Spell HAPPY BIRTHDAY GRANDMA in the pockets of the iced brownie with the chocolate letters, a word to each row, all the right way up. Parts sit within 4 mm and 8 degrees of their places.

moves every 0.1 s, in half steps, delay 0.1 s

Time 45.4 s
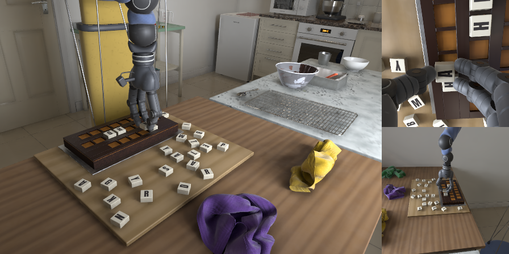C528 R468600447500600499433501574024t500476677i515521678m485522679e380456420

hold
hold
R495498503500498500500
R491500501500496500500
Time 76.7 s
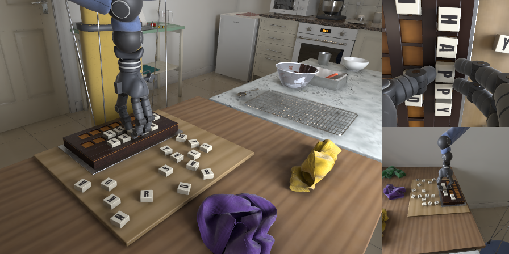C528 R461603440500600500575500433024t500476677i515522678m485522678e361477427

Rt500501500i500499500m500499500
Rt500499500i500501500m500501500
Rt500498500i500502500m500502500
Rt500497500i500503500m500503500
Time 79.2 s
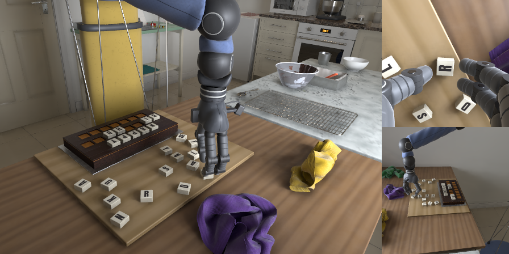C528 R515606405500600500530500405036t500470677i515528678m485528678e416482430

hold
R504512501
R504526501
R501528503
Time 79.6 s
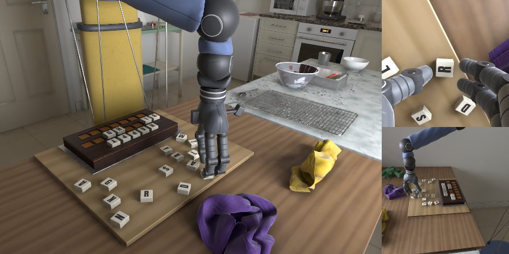C528 R516608405501600500530500405036t500470677i515528678m485528678e417483430

R497518501t500505500i500495500m500495500
Ri500494500
Rt500505500m500495500
Rt500505500i500494500m500495500
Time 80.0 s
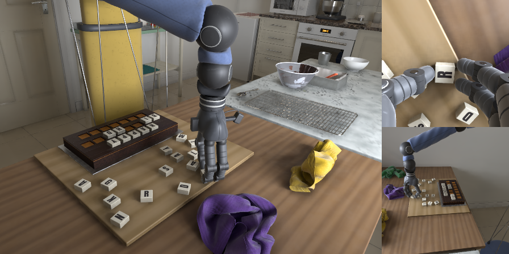C528 R516612405501600500530500405028t500474677i515524678m485525678e418486432

Rt500502500i500494500m500495500
Ri500498499m500499499
Rt500504498i500497498m500498498
Rt500507498i500497498m500497499
Rt500506498
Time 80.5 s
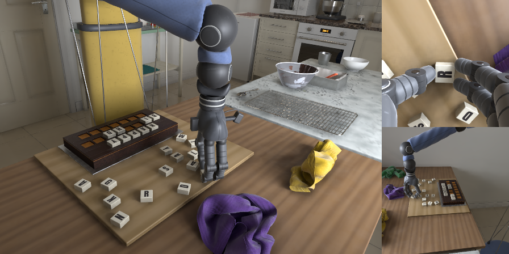C528 R516612404501600500530500405025t500475677i515522678m485523678e418485432

R499492502i500496499m500496499
R496470507499492502500i500495499
R490446514499480502500
R477428528500454500500e465454477
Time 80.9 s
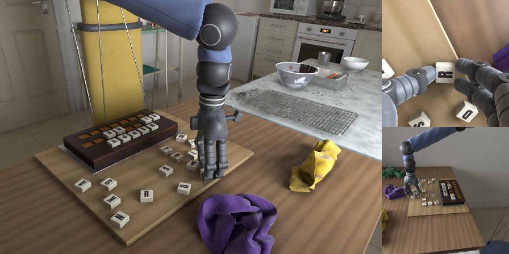C528 R515610405500600500532500405024t500476677i515522678m485523678e417484431

R462428541500426500500e452446473
R449452551499404502500e446454477
R444482558499392502500e451468483
R441498561501386503500e456472486
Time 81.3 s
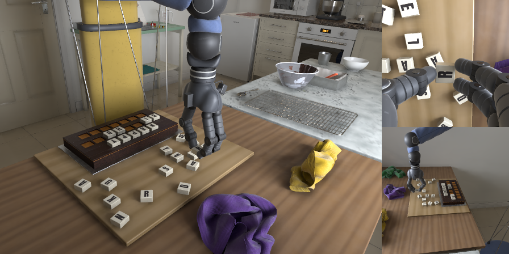C528 R506597414501600499579499439024t500476677i515522678m485523678e403472425

R441500561501384503500e455472488
R441498561499384502500e457472489
R441498563499384502500e457474491
R441498563501386503500e463476493
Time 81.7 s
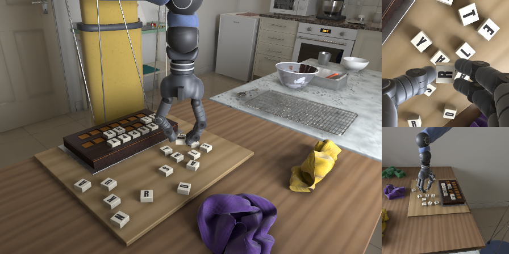C528 R495597424501600499600499507024t500476677i515522678m485523678e396467423

R441496561501386503500e464472493
R443498562499386502500e468474494
R442498558499388502500e470474495
R444500558499390502500e474476496
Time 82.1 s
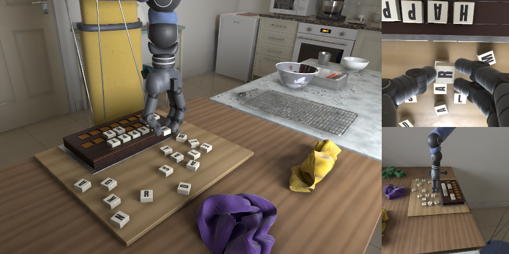C528 R481597438501600499553500585024t500476677i515522678m485523678e386460421

R444498558499392502500
R444498558499392502500
R444500558499392502500
R447504555501400503500e481488500
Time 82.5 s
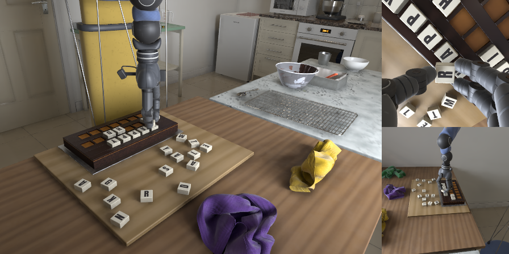C528 R471598449501600499486501599024t500476677i515522678m485523678e381456420

R454508548499412502500e485488500
R470506535499436502500
R483504520501464503500
R493500508502486501500
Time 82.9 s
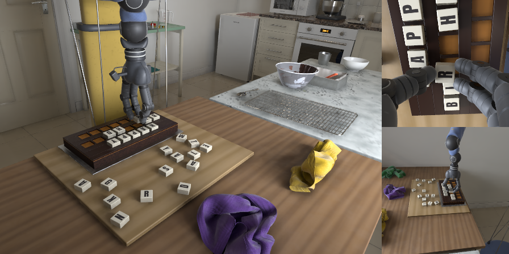C528 R461599458501600499431501572024t500476677i515522678m485523678e378454420

R499498504500496500500
hold
hold
R499506502500502500500
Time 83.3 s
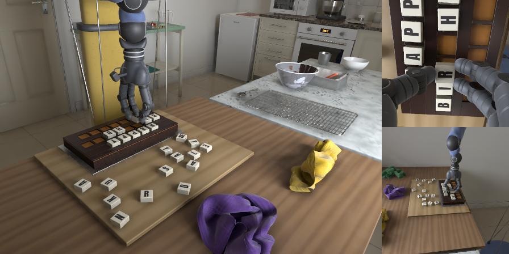C528 R460600459500600500426500567024t500476677i515522678m485523678e378454420

R499512502
R499514502500502500500
R499510502
R499506504
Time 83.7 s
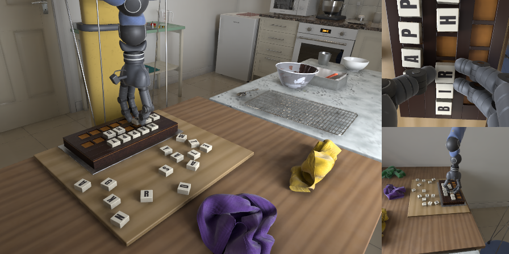C528 R460602459500600500427500568024t500476677i515522678m485523678e378455420

Rt500504499i500497499m500497500
Rt500501500i500499500m500499500
R501498503t500499500i500501500m500501500
Rt500498500i500502500m500502500
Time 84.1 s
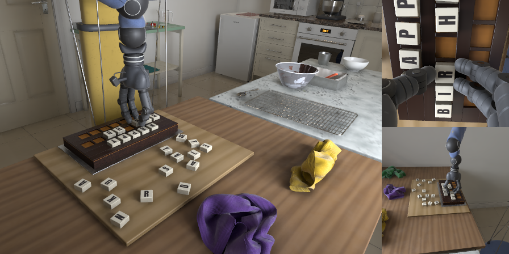C528 R460603459500600500427500568025t500475677i515522678m485523678e378456420

Rt500497500i500503500m500503500
Ri500503500
hold
Ri500503500m500502500
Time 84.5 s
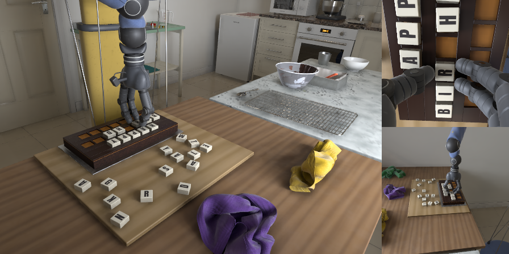C528 R460603459500600500427500568029t500473677i515524678m485525678e378456420

Ri500502500
Ri500501500
Rt500499499
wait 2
R504486501500498500500
R515474498500490500500t500498501i500503501m500503500
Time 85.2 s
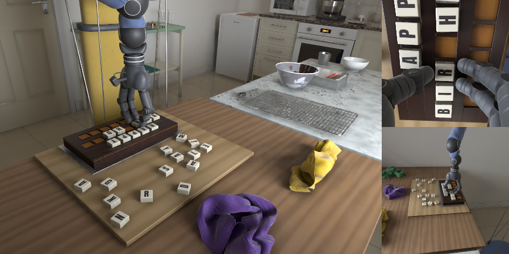C528 R460603459500600500427500568032t500472676i515526678m485526678e378456420

R550474486500464500500i500503500m500502500
R590480473497436501500e585476497
R620486464497416501500e617470501
R632494459499406502500e624474507
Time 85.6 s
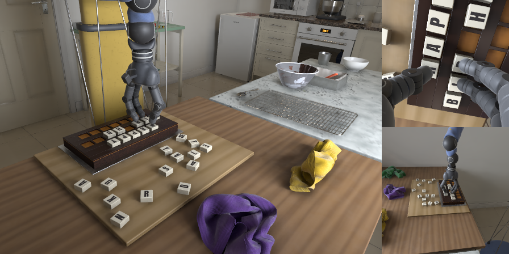C528 R470599456501600500412501548036t500470677i515528678m485528678e387452420

R633508457499404502500e627482514
R626522459498406499500
R600532468498426499500e588526521
R565532478498450499500e545546516
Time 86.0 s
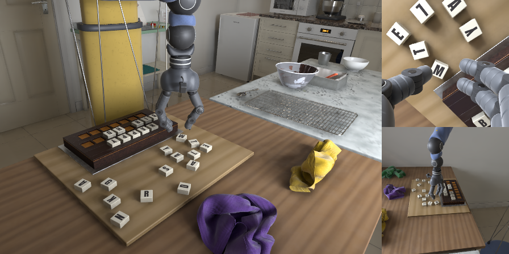C528 R500602446500600500403500475036t500470677i515529678m485528678e419450424

R530522490499474497500e520534508
R509508499e503516503
hold
hold
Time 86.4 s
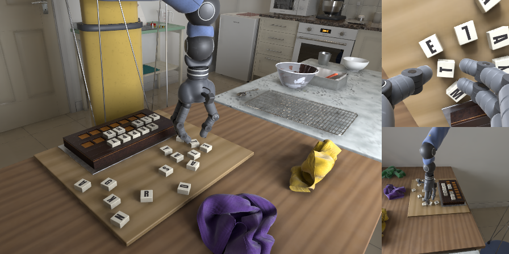C528 R507606443500600500409500459036t500470677i515529678m485528678e422454425

hold
hold
R496500501i500499500
R493504502
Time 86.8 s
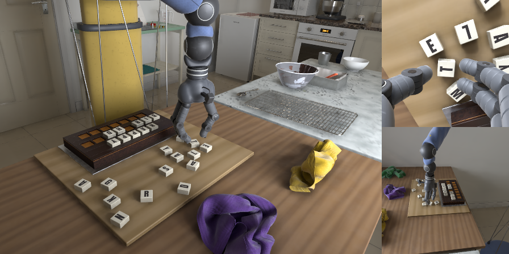C528 R507606444501600500409500459036t500470677i515529678m485528678e421454425

R493512502
R497518503
R499522502
R501518503t500505500i500496500m500496500
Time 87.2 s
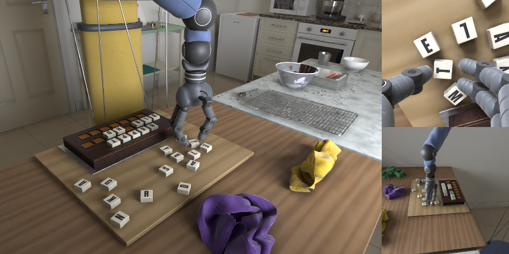C528 R505610444500600500409500459036t500470677i515528678m485528678e421456425

R501508503t500506500i500495500m500495500
Rt500506500i500495500m500495500
Rt500506500i500495500m500495500
Rt500501500i500495500m500495500
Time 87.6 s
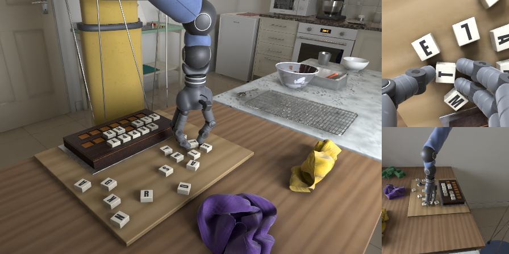C528 R506612443501600500409501459026t500476677i515524678m485524678e421458426

Rt500503499i500498499m500499499
Rt500505498i500497499m500497499
Rt500507497i500497498
Rt500507498i500496499m500496499
R497492503500502500500
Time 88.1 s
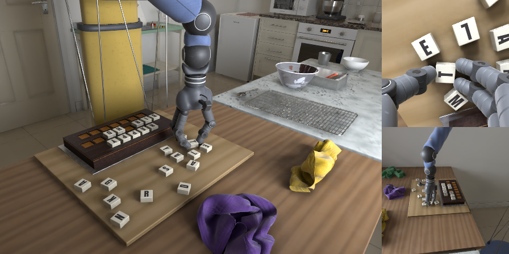C528 R506612443501600500409501459024t500476677i515523678m485523678e421458426

R484470505500512500500i500495499
R462446509500526500500
R420432515500550500500
R384432523500572500500e374478476
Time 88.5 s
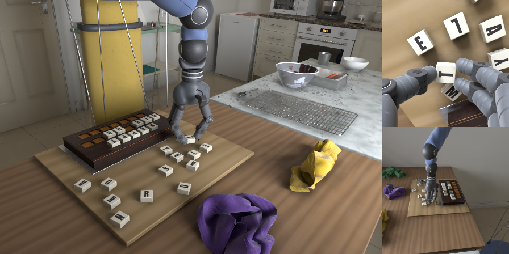C528 R502607444501600500405501468024t500477677i515523678m485524678e416455424

R362458527500586500500e361496482
R360486528502592501500e363510491
R360506528504590501500
R373510526502584501500
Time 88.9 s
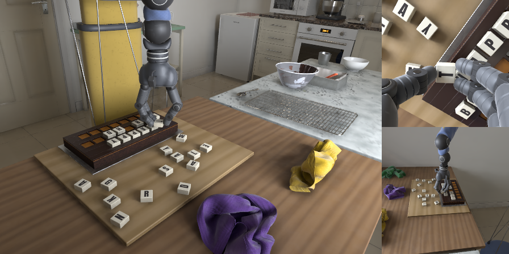C528 R475598449501600499403501525024t500477677i515523678m485524678e388453420

R406508519500560500500
R446504513502536501500
R479500506501516503500
hold
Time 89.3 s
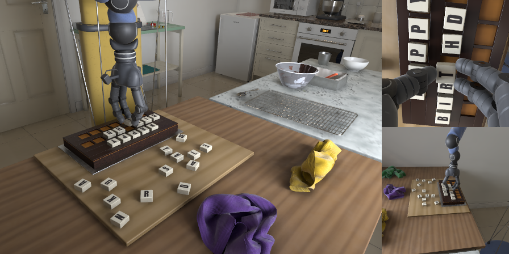C528 R455599452501600500424501565024t500477677i515523678m485524678e367457421

hold
hold
R499504502
R500512500500498500500
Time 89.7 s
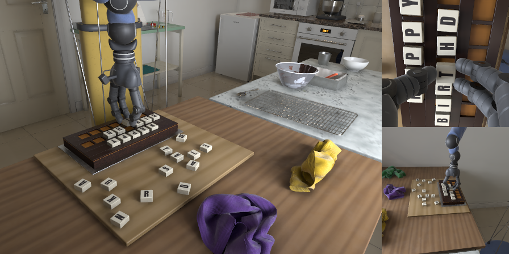C528 R454600452500600500426500567024t500477677i515523678m485524678e367457421

R500514500
R499510502
R501504503
R501500503t500504499i500496499m500496499
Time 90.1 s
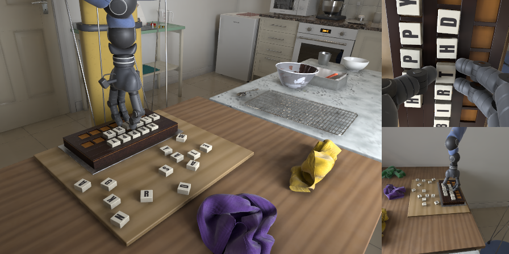C528 R454603452500600500425500566024t500477677i515523678m485524678e367458422

Rt500501500i500499500m500499500
Rt500499500i500501500m500501500
Rt500498500i500502500m500502500
Rt500497500i500504500m500504500
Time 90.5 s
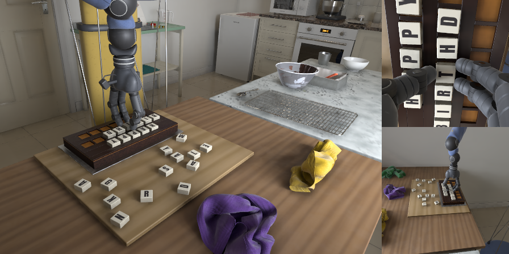C528 R454603452500600500425500566026t500476677i515524679m485524679e368459422

hold
Rm500502500
hold
hold
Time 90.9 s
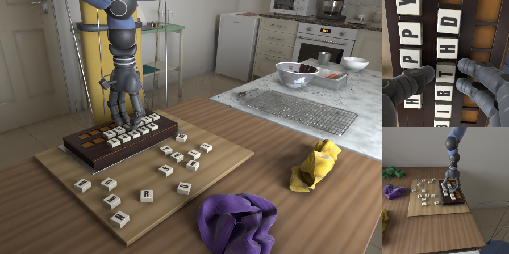C528 R454603452500600500425500566031t500473677i515527679m485527678e368459422

Rm500499500
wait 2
R499478497498502499500e494482498
R496460486498510499500t500497500i500503500m500503500e482474499
R488458450500532500500i500502500m500502500e458476502
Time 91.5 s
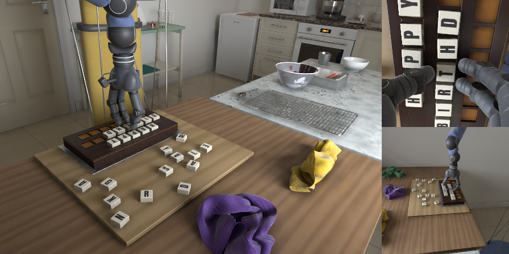C528 R454600451500600499426501567031t500473677i515527679m485526678e367457421

R478470409502556501500e446486506
R469482377501574498500e443488510
R465492364501584498500t500499499e449492509
R464496359500586500500i500499499
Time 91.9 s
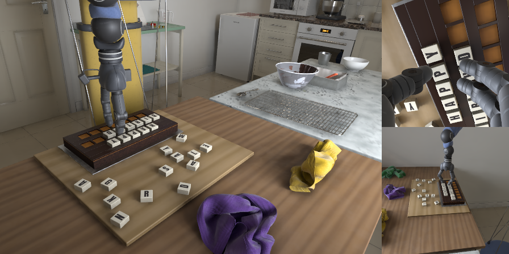C528 R449596431501600500461500592036t500470677i515529679m485528678e358453422

R466500360500586500500
R467516362498586499500
R467536369498582499500
R474548400498562499500
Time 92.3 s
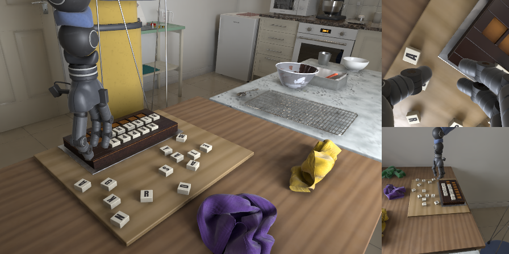C528 R442598401500600501523499597036t500470676i515528678m485528678e352454424

R485546435498540499500e523530499
R494528473497518501500
hold
R501496504
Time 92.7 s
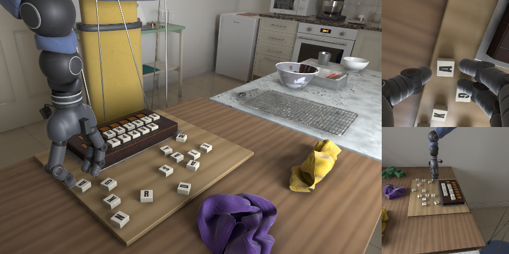C528 R439607388500600501547499588036t500469676i515528678m485528678e355460424

R501496504498500499500
hold
R501510503
R503522503
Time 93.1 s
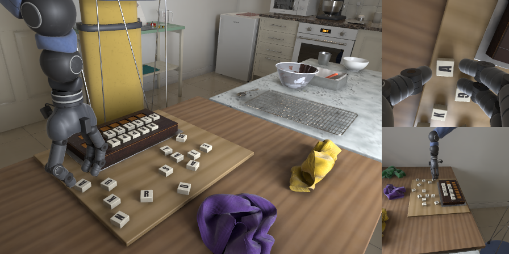C528 R439607388500600500547500588036t500470676i515528678m485528678e355460424

R503526505
R501520504t500504500i500497500m500495499
Ri500496500m500494499
Rt500504500
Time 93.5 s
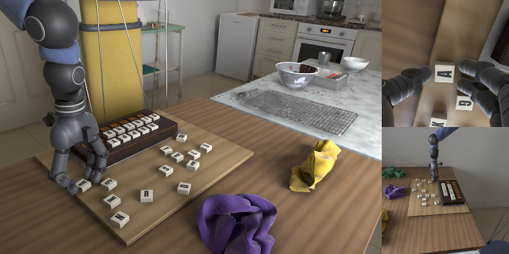C528 R439612389500600500547500588033t500471676i515527678m485527678e356463424

Rt500504500i500496500m500495500
Rt500504500i500496500m500496500
R501496503t500504500i500496500m500496500
Rt500501500i500501500m500499500
Rt500503499i500499499m500498499
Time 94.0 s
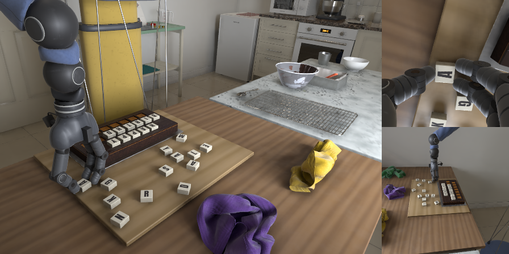C528 R439612389500600500547500588025t500475677i515523678m485522678e356463424

Rt500505498i500497499m500497499
R501492504
R500470506500496500500m500496499
R499446516500488500500
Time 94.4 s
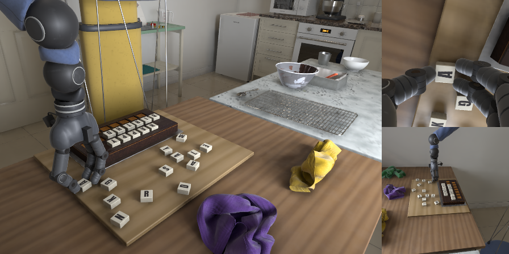C528 R439611389500600500547500588024t500476676i515523678m485522678e356462424

R497430549498456499500
R493434590499422502500e461452503
R492460615499400502500e472460502
R493488625499390502500e485478502
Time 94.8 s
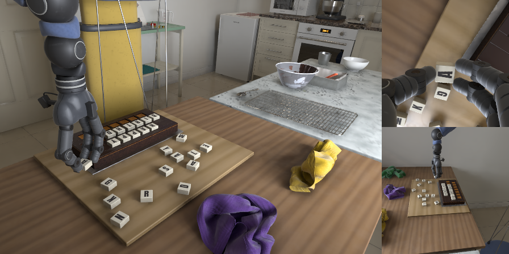C528 R439600398501600499518501598024t500476676i515523678m485522678e349455425

R494506628501386503500e491494501
R494508622501390503500e500496500
R493506596501414503500e503496499
R495500563500444500500
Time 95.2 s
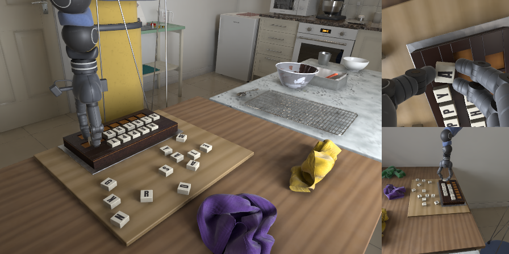C528 R437599427500600499435501576024t500476676i515523678m485522678e347451425

R498498533502472501500
hold
hold
hold
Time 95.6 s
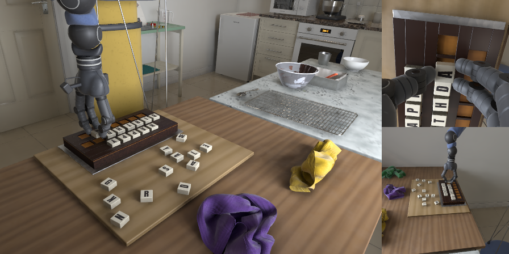C528 R436600432500600500422500563024t500476676i515523678m485522678e347451425

R499504502500504500500
R499512502
R499514502
R502510501500502500500
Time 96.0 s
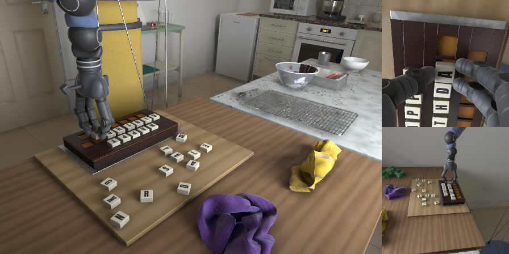C528 R436602432500600500423500564024t500476676i515523678m485522678e348452425

R501506503
Rt500503499m500497499
R499498504498500499500t500501500i500499500m500499500
Rt500499500i500501500m500501500
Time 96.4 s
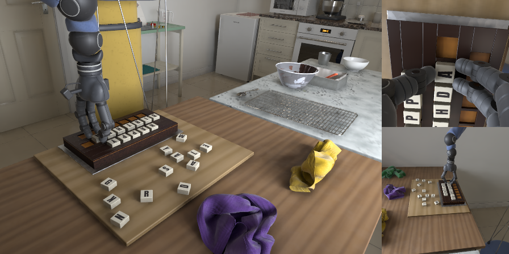C528 R436603432500600500424500565024t500475676i515523678m485522678e348453425

Rt500498500i500502500m500503500
R501498503t500498500i500503500
hold
Ri500501500
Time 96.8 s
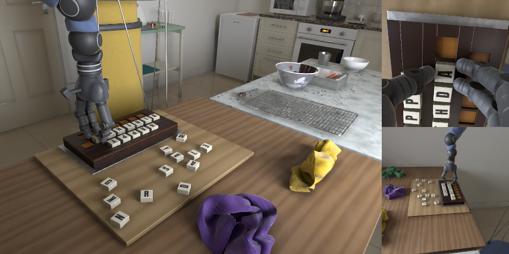C528 R436603432500600500424500565029t500473677i515525678m485524678e348453425

hold
Rm500502500
hold
hold
R506470502500496500500
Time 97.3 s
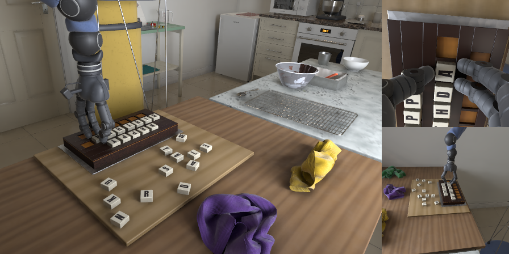C528 R436603432500600500424500565030t500473677i515526678m485525678e348453425

R518444501500484500500t500498500i500502500m500502501
R558438501500452500500m500503500e544466486
R602454502499418502500t500498500i500503500e596468475
R630482500499398502500e632480474
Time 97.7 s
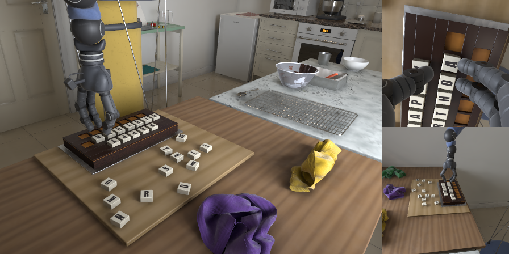C528 R441595432501600500415501552033t500472677i515527678m485527678e351449423

R632514499499392502500t500499500e642498481
R628540498497392501500e650510490
R625556501498394499500
R604554501498410499500e617542507
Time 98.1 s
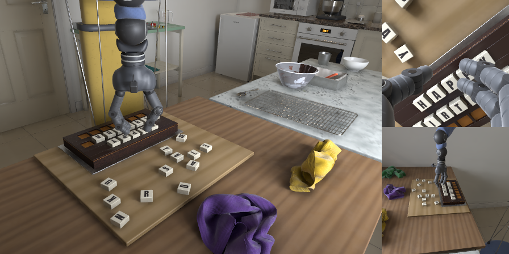C528 R468597431500600500402500479036t500470677i515529678m485528678e381447419

R579536501498432499500e572548510
R543518503498462499500e536532507
R516506503499486497500e516512503
Re502504501
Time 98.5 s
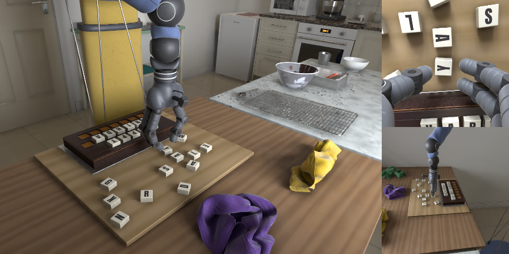C528 R486606431499600500425500434036t500470677i515529678m485528678e400453421

hold
R499498502500500500500
R499500504
R496502507
